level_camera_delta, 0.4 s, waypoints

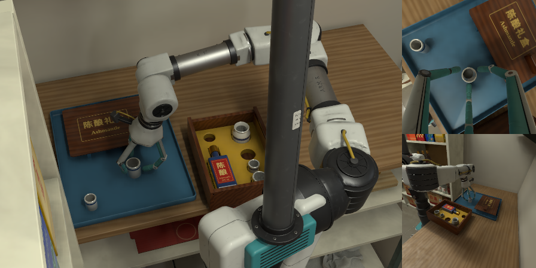R -173 1178 1002, -27 95 14, 65 8 75, 49, tips 0 -31 200, 27 16 199, -27 15 199. Base. Camera 1223, 0 73 69, 100 0 0

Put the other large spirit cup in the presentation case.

R500501500500500500488t500507500i495497501m505497501 B500500500
